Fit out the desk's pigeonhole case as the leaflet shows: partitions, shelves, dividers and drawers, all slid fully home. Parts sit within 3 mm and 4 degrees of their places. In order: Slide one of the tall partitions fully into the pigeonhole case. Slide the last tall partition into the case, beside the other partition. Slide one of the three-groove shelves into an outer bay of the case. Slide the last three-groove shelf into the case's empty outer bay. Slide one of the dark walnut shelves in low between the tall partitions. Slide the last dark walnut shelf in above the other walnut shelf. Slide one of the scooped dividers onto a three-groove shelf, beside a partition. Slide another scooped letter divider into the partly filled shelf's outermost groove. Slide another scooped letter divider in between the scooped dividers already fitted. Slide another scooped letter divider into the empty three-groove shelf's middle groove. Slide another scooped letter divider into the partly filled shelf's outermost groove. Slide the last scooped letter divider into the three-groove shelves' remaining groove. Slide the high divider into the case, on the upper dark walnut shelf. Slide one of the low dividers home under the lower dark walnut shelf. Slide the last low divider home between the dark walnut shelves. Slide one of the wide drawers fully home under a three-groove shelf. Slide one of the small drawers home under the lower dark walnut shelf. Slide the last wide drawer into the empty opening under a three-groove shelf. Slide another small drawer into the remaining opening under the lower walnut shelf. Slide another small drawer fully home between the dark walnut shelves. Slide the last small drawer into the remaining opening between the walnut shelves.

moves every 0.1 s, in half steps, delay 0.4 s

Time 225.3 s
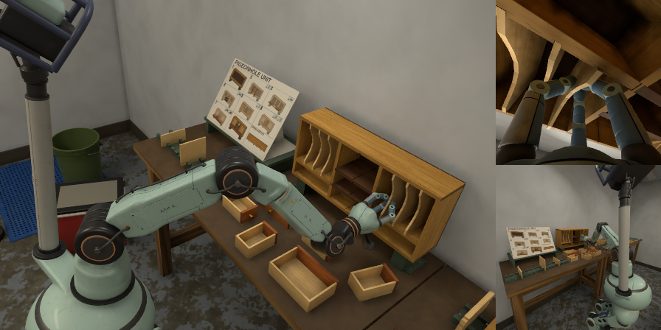C534 R619682478582487555444502583001t500489646i504505645m494505644e500635444

R503500499
Rt500513493i486489489m513491491
R503500499t500504498i495496497m505497497
Rt500499500i501500500m499500500
Rt500497500i503501500m497501500
Rt500495500i504502500m496502500
Rt500494500i509503500m495501501
Rt500496501i511502501m493501502
R500502500i512502501m493501502
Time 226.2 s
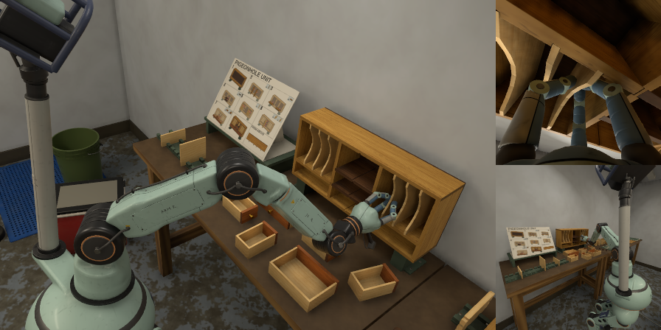C534 R620682478582487555444501583004t500488646i505507646m493507645e501636444

R500504500502500501500i512501502m494500502
R498500499509498505500i511500502m495500501
R493496497513498509500i510500502
R469496480
R440496462506500502500t500499500i500501500m498500500
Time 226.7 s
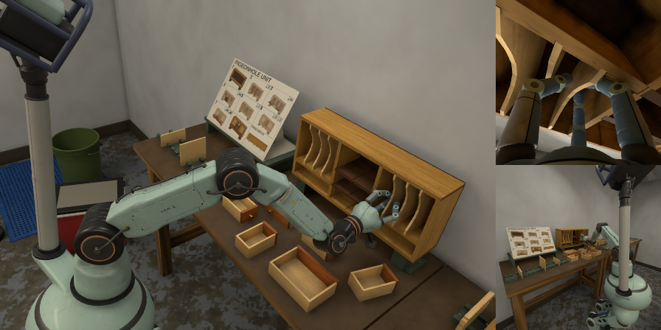C534 R620682478582487555444501583017t500482647i511510645m486509646e501636444

R419496466510500506500i496500500m501500500
R410500489519500512500i495500500m502500500
R412502524529502520500
R414504550537502527500
R416506562540502528500
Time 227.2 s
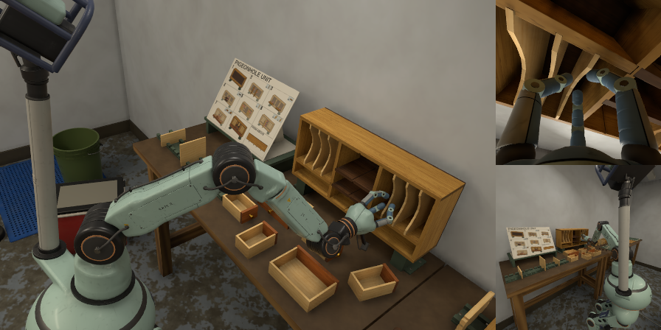C534 R613681473583487555444492582027t500482647i522510647m481509647e498630442

R415508564540504528500
R413508565540504530500
R412508562540504530500
R409510563540504528500
R409512563540504528500
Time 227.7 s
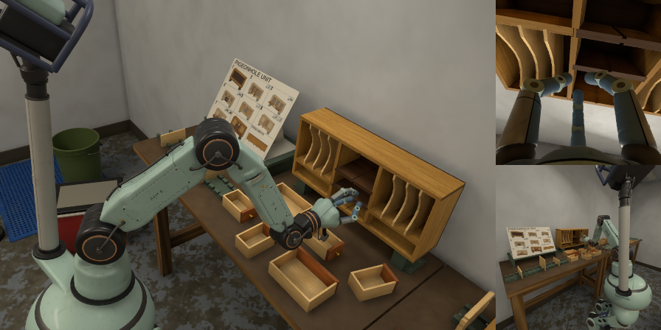C534 R590682480586489550450458576023t500481647i518510647m483509647e487617449

R409514563540504528500
R409514563540504528500
R409514563540504528500
R408514561540502528500
R409514559540502528500
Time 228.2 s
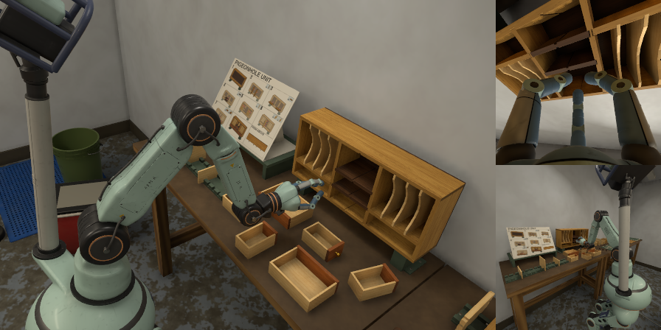C534 R565685498590496543471421554023t500481647i517510647m483509647e473608461

R409514559540502528500
R409514559540502528500
R407514556539502528500
R406514556538502530500
R403514557540502530500
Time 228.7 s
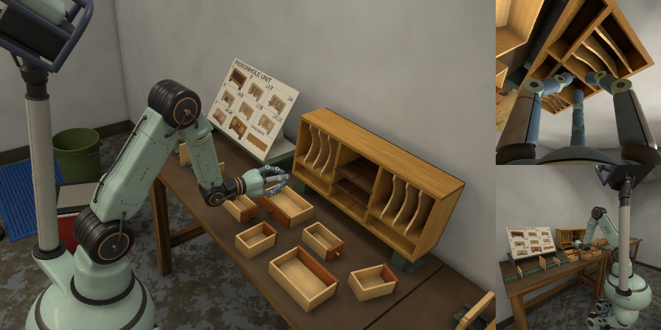C534 R539689515592505540497402518023t500481647i517510647m483509647e459604471

R401514556540504528500
R399516555540504528500
R399516555540504530500
R399518555540504530500
R397520557540504530500
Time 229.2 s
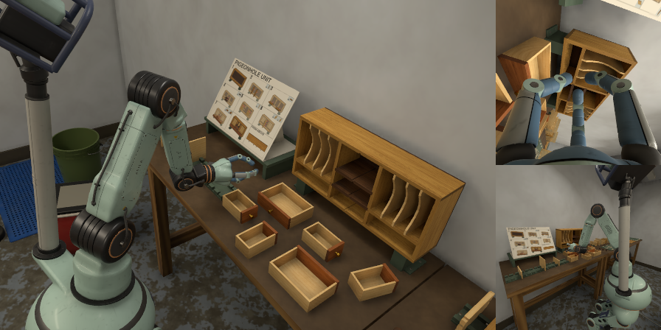C534 R513693531590515541525405480023t500481647i517510647m483509647e446602478

R395522556540504530500
R394526558539504532500
R395530560537504532500
R400534560538504530500
R397538561539504532500
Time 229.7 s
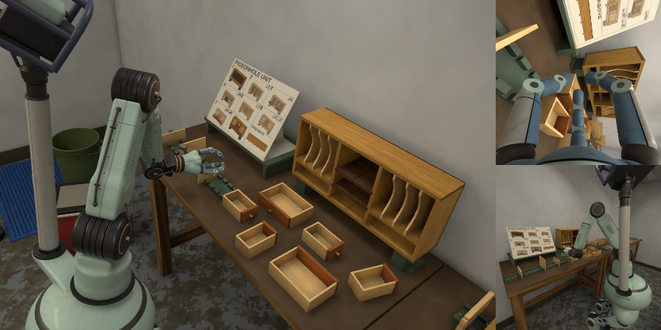C534 R484698547586523545547430446023t500481647i517510647m483509647e433603486

R400542560537506532500
R406540554533506530500
R427532540526504523500
R449524527518502515500
R475512514509500510500
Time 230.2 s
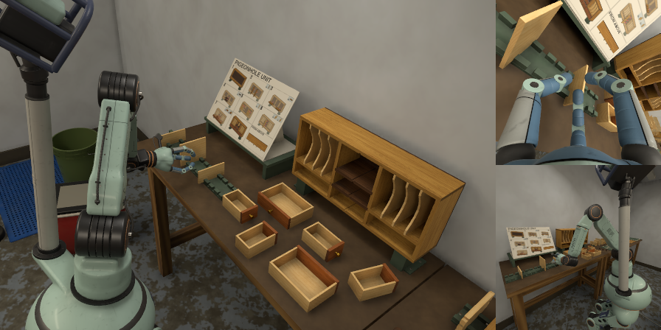C534 R455707564580531551559472424023t500481647i517510647m483509647e419610496

R492504505
R500500500
hold
R504500501
R518504515
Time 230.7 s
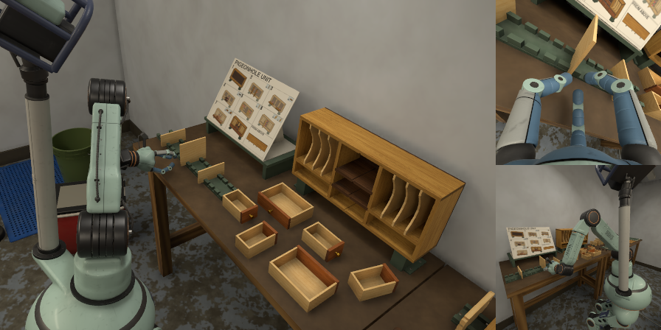C534 R437715574576534555558500419023t500481647i517510647m483509647e409617503

R532508529501498498500
R535512531
R532512527
R529510524
R523510518
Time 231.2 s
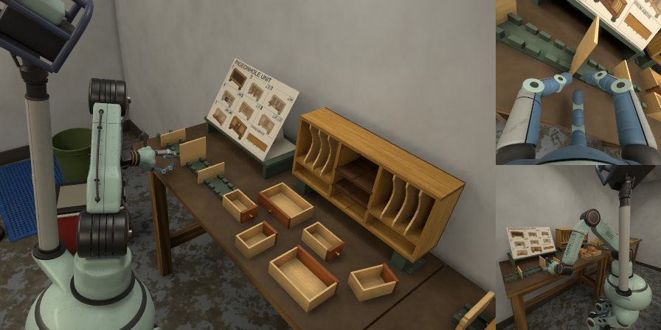C534 R439716575576535555559500419023t500481647i517510647m483509647e410618503

R513506509
hold
hold
hold
Rt500506500i494497500m506497500
